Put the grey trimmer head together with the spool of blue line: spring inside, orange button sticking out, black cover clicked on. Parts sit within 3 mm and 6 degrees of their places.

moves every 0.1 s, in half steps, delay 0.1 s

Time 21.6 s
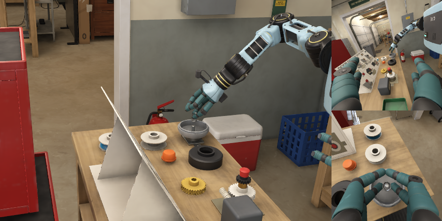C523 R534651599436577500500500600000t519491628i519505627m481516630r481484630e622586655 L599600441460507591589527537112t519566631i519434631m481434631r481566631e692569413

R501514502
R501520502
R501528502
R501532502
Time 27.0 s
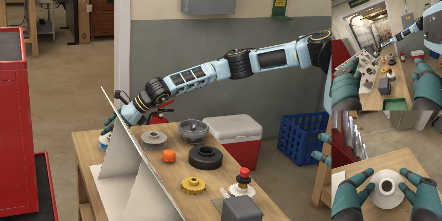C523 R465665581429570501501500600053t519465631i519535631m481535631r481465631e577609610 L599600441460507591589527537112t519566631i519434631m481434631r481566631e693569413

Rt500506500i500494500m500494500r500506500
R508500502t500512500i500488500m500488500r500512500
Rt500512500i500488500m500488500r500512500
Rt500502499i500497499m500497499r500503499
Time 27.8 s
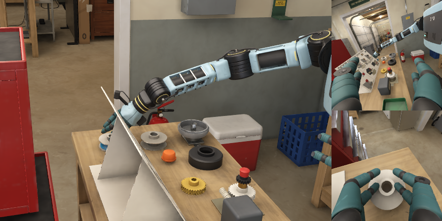C523 R465666581429570501501500600020t519481629i519518629m481524631r481476631e577609610 L599600441460507591589527537112t519566631i519434631m481434631r481566631e693569413

Rt500502500
Rt500494502i500508503m500497500r500503500
Rm500496500r500504500
Rt500495502i500508503r500505500
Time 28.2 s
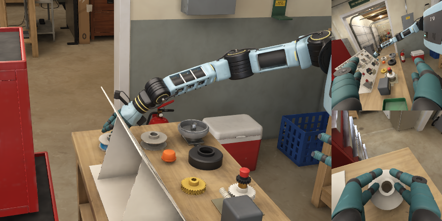C523 R465666581429570501501500600017t519482630i519515629m481524631r481475631e577609610 L599600441460507591589527537112t519566631i519434631m481434631r481566631e693569413

Rm500494500r500506500
Rr500507500
Rm500493499r500507499
Rm500492499r500508499
Rm500492498r500508498
R510500503m500491498r500509498
R510492503m500490498r500510498
R512480503m500490497r500510497
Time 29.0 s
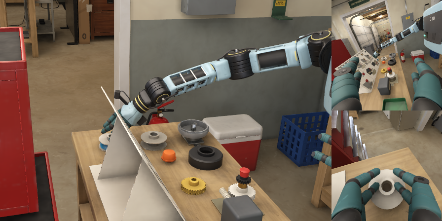C523 R465665581429570501501500600026t519479631i519521631m481524632r481476632e577609610 L599600441460507591589527537112t519566631i519434631m481434631r481566631e693569413

R519458505m500489497r500511497
R531436508499498502500
R552420516499494502500m500488497r500512497
R572414523500492500500m500488496r500512496
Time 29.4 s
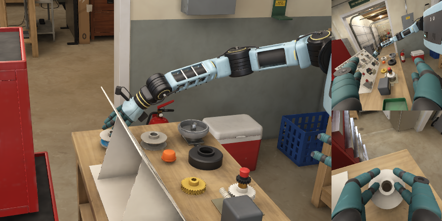C523 R466660581429570501501500600026t519479631i519521631m481524632r481476632e578607614 L598600441460507591589527537112t519566631i519434631m481434631r481566631e693569413

R596420530500490500500m500487496r500513496
R611432534500488500500e553466589
R627452536500488500500m500487496r500514496
R637470537501488498500m500486496r500514495
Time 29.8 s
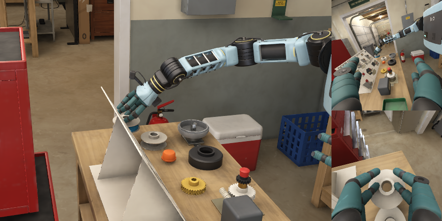C523 R479648585428569498496500600026t519479631i519521631m481524632r481476632e585602630 L599600441460507591589527537112t519566631i519434631m481434631r481566631e693569413

R639484537501488498500m500486495r500515495
R639490537501488498500m500485495
R639492537499486498500r500516495
R644492536499486498500m500484495r500516494
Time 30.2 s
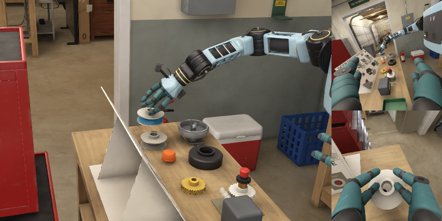C523 R499643590428569493490499599026t519479631i519521631m481524632r481476632e600597645 L599600441460507591589527537112t519566631i519434631m481434631r481566631e692569413

R645494537499486498500r500517494
R642498536501488498500m500483495
R626508532501490498500m500483494r500518494
R603518525501492498500
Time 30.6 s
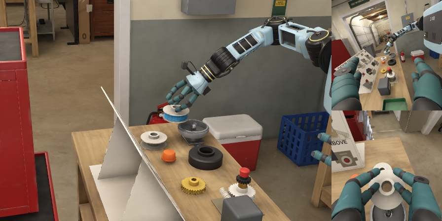C523 R521642596429569488483500599026t519479631i519521631m481524632r481476631e619587654 L599600441460507591589527537112t519566631i519434631m481434631r481566631e692569413

R570526517501494498500m500482494r500519494
R543526509
R521520506m500481494r500520494
R512512503r500520493
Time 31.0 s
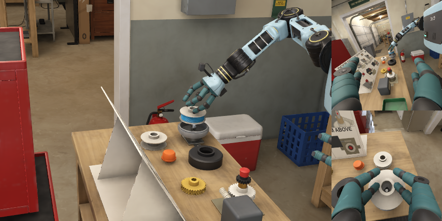C523 R534645599429569485479499598026t519479631i519521631m481523631r481476631e629581656 L599600441460507591589527537112t519566631i519434631m481434631r481566631e692569413

Rr500521493
Rm500480493
Rr500522493
Rm500479493
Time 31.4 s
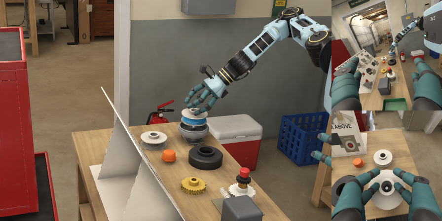C523 R535646599430570485479499598026t519479631i519521631m481523631r481476631e630581656 L599600441460507591589527537112t519566631i519434631m481434631r481566631e692569413

Rr500522492
R501504502m500478493r500523492
R501508502
R504516501m500477492r500524492
R504524501r500524491
R504530501
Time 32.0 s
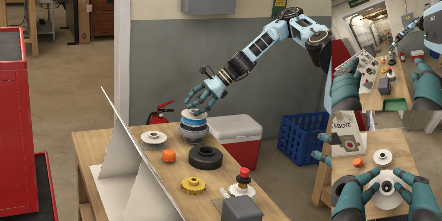C523 R535647599430570485479499598026t519479631i519521631m481524632r481477631e629581656 L599600441460507591589527537112t519566631i519434631m481434631r481566631e692569413

R504536501m500476492r500525491
R504538501m500476491
R504538501m500475491
R504530501r500526490
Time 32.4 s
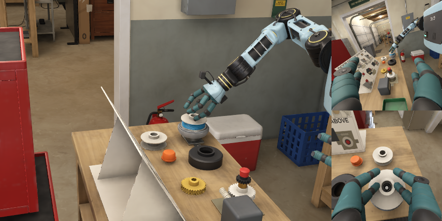C523 R535651599430570485479500598026t519479631i519521631m481524632r481477632e628582656 L599600441460507591589527537112t519566631i519434631m481434631r481566631e692569413

R504524501t500494500i500506500m500480492r500520492
Rt500482500i500518500m500493496r500507496
Rt500475500i500525500m500505499r500496499
Rm500509499r500492499
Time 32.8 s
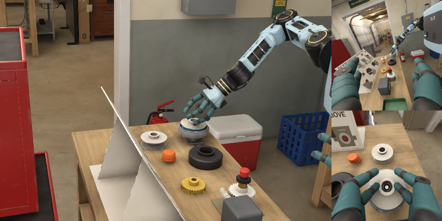C523 R535656599430570485479499598037t519473631i519526631m481524631r481476631e626584656 L599600441460507591589527537112t519566631i519434631m481434631r481566631e692569413

Rm500513500r500488500
Rm500516501r500484501
Rm500515501r500484501
Rm500511500r500488500
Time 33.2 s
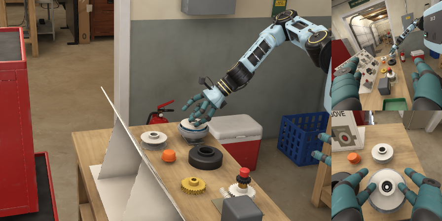C523 R535656599430570485479499598075t519454631i519545631m481533630r481468631e626584656 L599600441460507591589527537112t519566631i519434631m481434631r481566631e692569413

Ri500501500m500507500r500492500
hold
hold
hold
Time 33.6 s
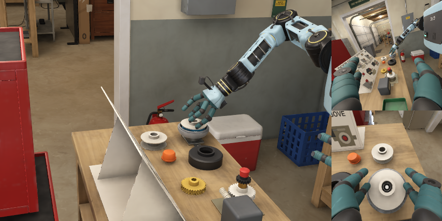C523 R535656599430570485479499598077t519453631i519547631m481547631r481453631e626584656 L599600441460507591589527537112t519566631i519434631m481434631r481566631e692569413

R504494501
R502486499t500506500i500495500m500495500r500505500
R494476484t500501500i500498500m500498500r500502500
R485472465501502498500t500505500i500492500m500492500r500507500
R469480436499504496500t500505500i500496500m500496500r500504500
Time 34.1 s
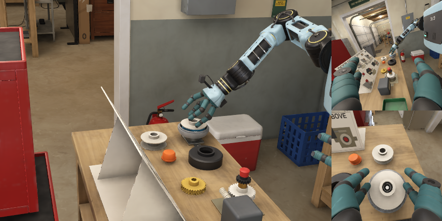C523 R534654598430570485479499598072t519456631i519544631m481544631r481455631e626584656 L599600441460507591589527537112t519566631i519434631m481434631r481566631e692569413

R456490410499506496500t500505500i500496500m500496500r500504500
R448500393499508496500t500505500i500495500m500495500r500504500
R444506386501508496500t500504500r500505500e361576430
R443510379502508494500t500501500i500499500m500499500r500501500e362572413
